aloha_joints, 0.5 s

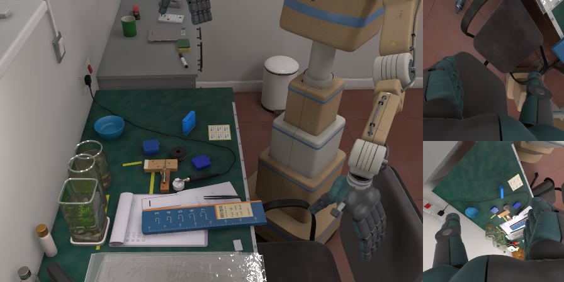R joints -4 117 122 -69 61 110, 400 -412 464, 18 9 -98, -15 99 6, 156, tips 0 -96 181, 43 93 184, 14 93 184, -14 93 184, -43 93 184. L joints 48 30 31 26 -84 77, 629 461 154, 0 0 -100, 0 -100 0, 156, tips 0 97 180, 43 -93 183, 14 -93 183, -14 -93 183, -43 -93 183. Torso joints 662. Camera 1411 664 1075, -56 -51 -65, -68 74 0
[0.842, 0.520, 0.544, 0.445, -1.460, 1.337, 1.00, 0.000, 0.097, 0.180, 0.043, -0.093, 0.183, 0.014, -0.093, 0.183, -0.014, -0.093, 0.183, -0.043, -0.093, 0.183, -0.070, 2.047, 2.129, -1.204, 1.065, 1.921, 1.00, 0.000, -0.096, 0.181, 0.043, 0.093, 0.184, 0.014, 0.093, 0.184, -0.014, 0.093, 0.184, -0.043, 0.093, 0.184, 0.662]

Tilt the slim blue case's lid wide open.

[0.844, 0.518, 0.536, 0.444, -1.454, 1.336, 1.00, 0.000, 0.097, 0.180, 0.043, -0.093, 0.183, 0.014, -0.093, 0.183, -0.014, -0.093, 0.183, -0.043, -0.093, 0.183, -0.002, 1.752, 2.047, -1.441, 1.186, 1.863, 1.00, 0.000, -0.096, 0.181, 0.043, 0.093, 0.184, 0.014, 0.093, 0.184, -0.014, 0.093, 0.184, -0.043, 0.093, 0.184, 0.664]
